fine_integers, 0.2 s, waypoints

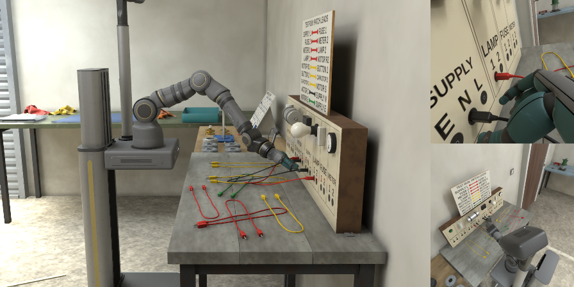R 647 -286 84, 85 -7 -53, -8 -100 0, 29, tips 13 11 104, 12 69 105, 5 36 62. Base. Camera 357 -1824 499, -1 98 -21, 100 0 0
64683,-28624,8398,27114,-1109,15029,2911,1274,1075,10445,1230,6866,10539,527,3626,6175,0,0,0

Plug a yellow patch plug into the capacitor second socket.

61325,-28284,11753,27117,-1114,15038,2867,1273,1095,10453,1219,6824,10567,528,3629,6190,-13,-3,-3
